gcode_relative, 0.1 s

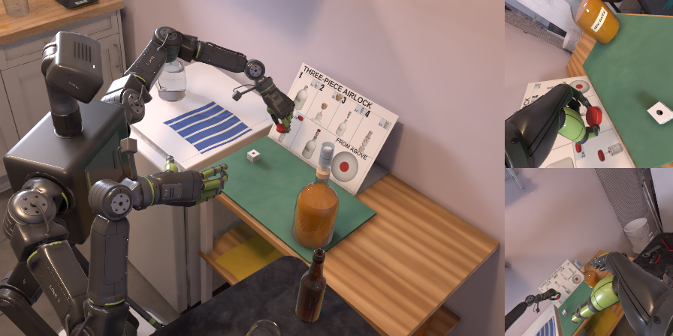R 366 -57 496, -7 95 -32, 100 7 -1, 96, tips 15 -12 123, 21 106 124, 4 106 125, -13 107 122, -28 104 102. L 417 616 143, 19 28 -94, -84 55 -1, 22, tips 16 -22 124, 17 -72 125, 6 -45 63, -10 -43 56, -22 -42 51. Base. Camera 695 -887 1266, -18 73 -66, 96 29 5

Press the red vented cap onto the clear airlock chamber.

T2 G91 G1 X6.2 Y-10.4 Z20.9 A0.0 B0.1 C-1.3 S6.5
